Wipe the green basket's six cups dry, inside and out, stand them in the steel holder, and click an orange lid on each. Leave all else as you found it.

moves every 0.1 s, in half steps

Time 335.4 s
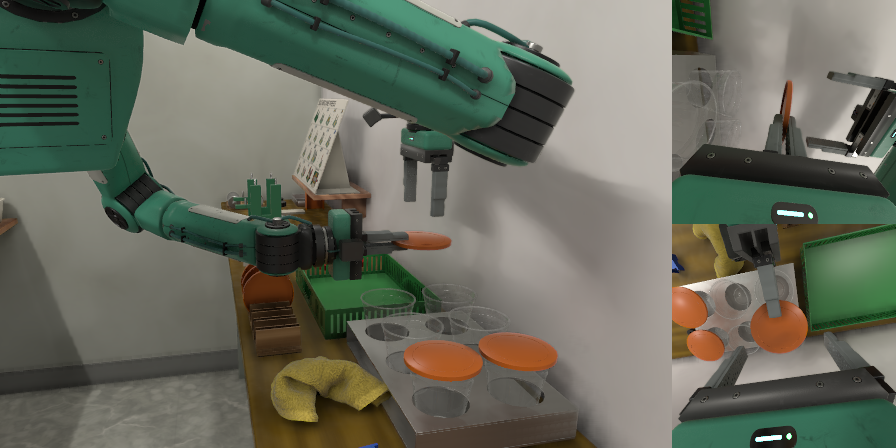C514 R539548477500600500478500597110e541502385 L532561475597500522500400500006e402552514

R497542490
R497554488
R497552490e495518492
R500542494
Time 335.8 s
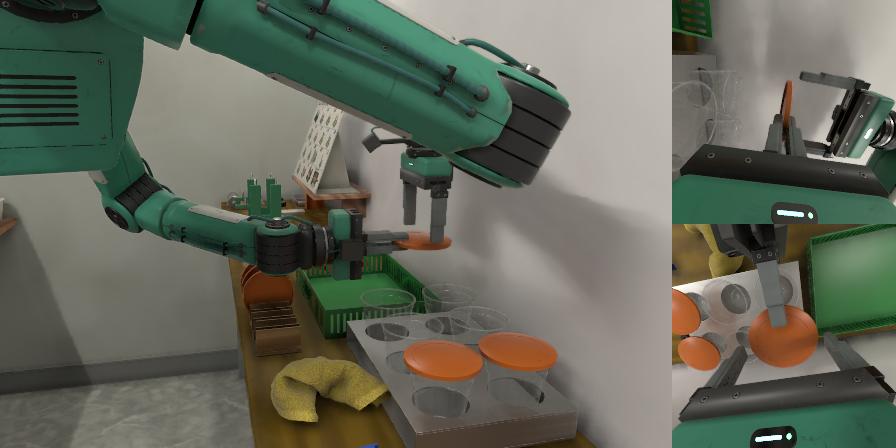C514 R539559475500600500478500597110e540507382 L532561475597501522501400500006e402552514

R500526496
R498512498
R498504498
L498498498
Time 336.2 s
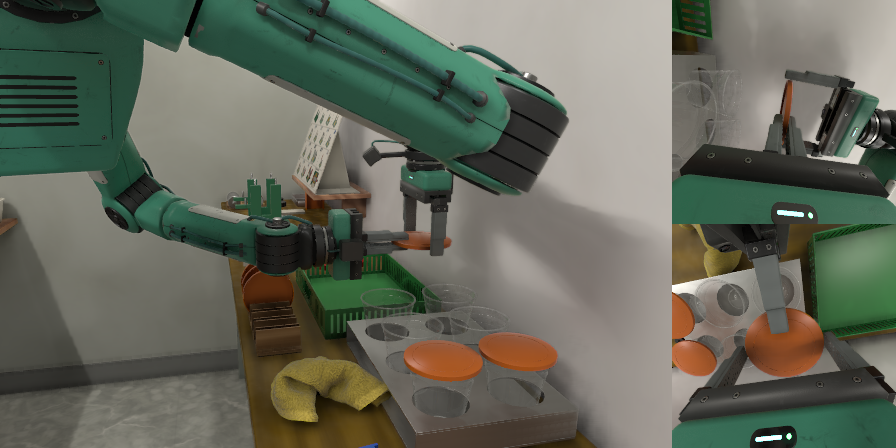C514 R539563474500600500478500597110e540508382 L532561475597501523500400500006e402552514

R498498498
R498498498500500500460
R498498498500500500460
R498498498500500500460
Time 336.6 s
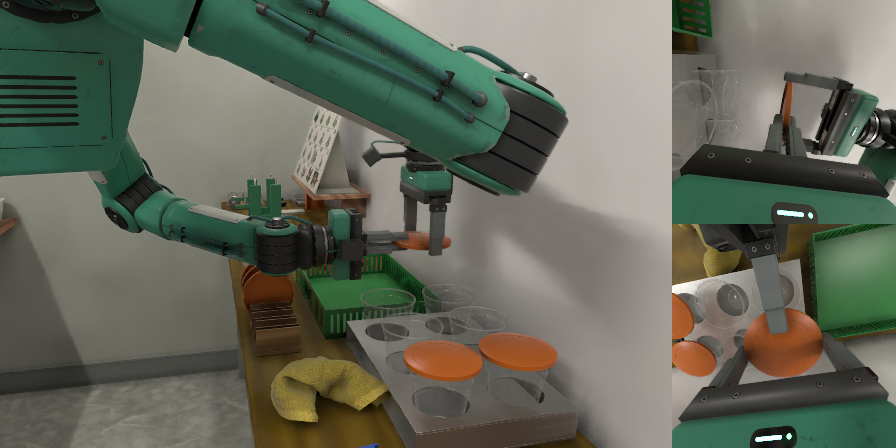C514 R539564475500600500478500597102e539509382 L532561475597501522500400500006e402552514

R498498498500500500490
R498498498500500500490
R498498498500500500490
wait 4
L500498498500500500520
hold
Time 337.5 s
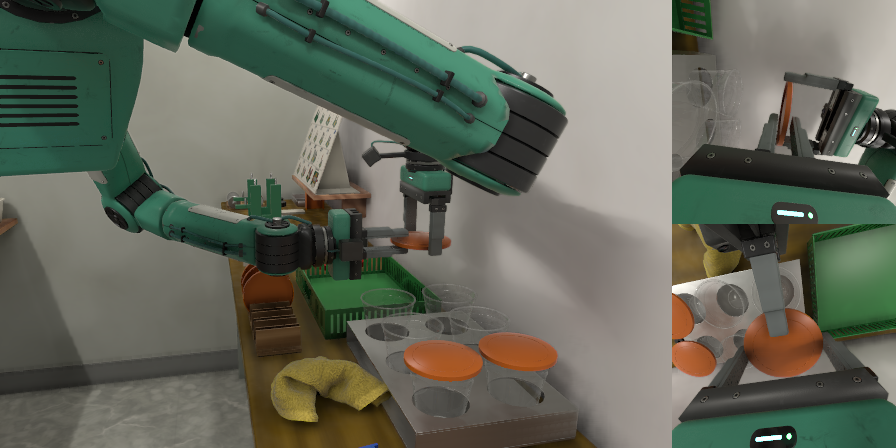C514 R539564475500600500478500597102e539509382 L532561475597501522500400500026e402552514

hold
L498498498
L490498497
L473498494
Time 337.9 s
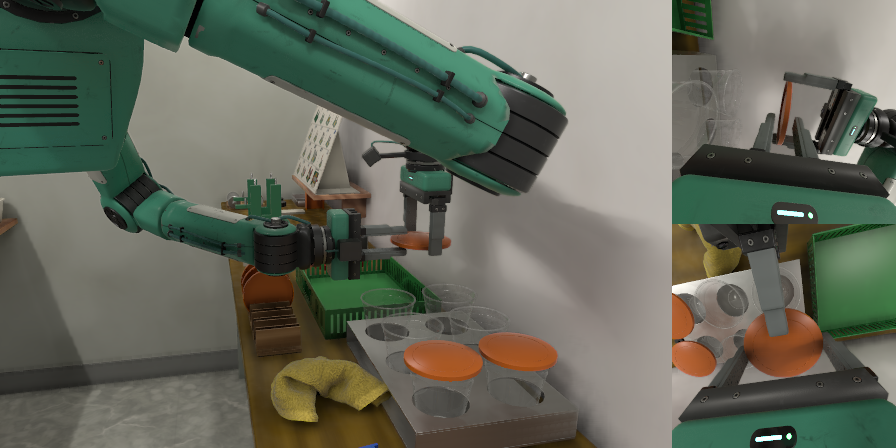C514 R539564475500600500478500597102e539509382 L532561475597501522501400500026e402552514

L451500493496500502500e469496510
L432502497489498509500e453490519
R501500492500498500500 L432502507481498513500
R509504483500494500500 L447504518475498518500
